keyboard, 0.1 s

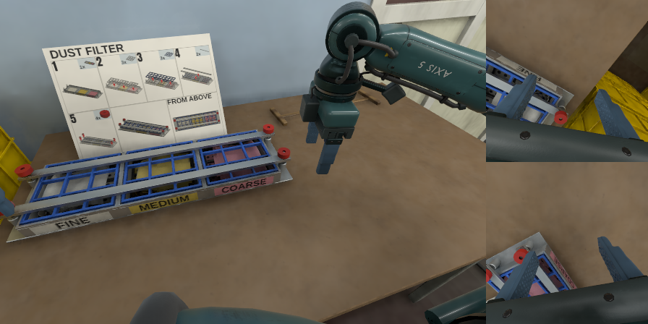R 143 296 348, 0 100 0, 2 0 -100, 78. L -394 292 190, -1 100 1, -81 -1 -58, 78. Base. Head -17 43. Camera 457, 0 68 73, 100 0 0

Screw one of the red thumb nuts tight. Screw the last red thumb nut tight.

L> d1 f1 s1
